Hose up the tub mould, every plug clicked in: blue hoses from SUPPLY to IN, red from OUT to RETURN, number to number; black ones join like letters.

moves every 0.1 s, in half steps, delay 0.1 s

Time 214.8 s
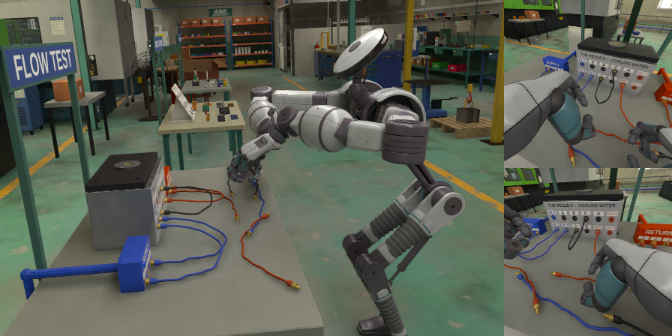C516 R490643682505583445400501492010t524537633i526580635m509554593e509583827 L492619652468584544579499561010t524463633i526421635m509446593e615580559

R493532403498492501500e470526411 L549486414501524502500
R488538420498494501500 L543488427501520502500
R482538447 L531492448501516502500
R481534468498498501500 L520494466500512500500
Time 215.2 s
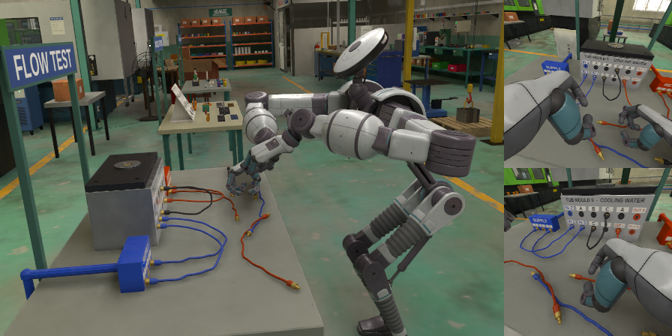C516 R489649664508583445401500487010t524537633i526580635m509554593e504588811 L502616635474584548588500548010t524463633i526421635m509446593e638587558

R485526486 L509496484
R490518495 L503498495
R496508499
hold
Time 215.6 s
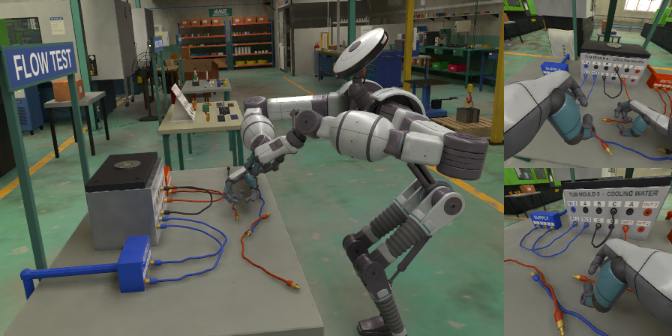C516 R486654661508583445401500486010t524537633i526580635m509554593e504591809 L504616632476584549590500544010t524463633i526421635m509446593e640588559

hold
hold
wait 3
R497508499502502499500
R493518498
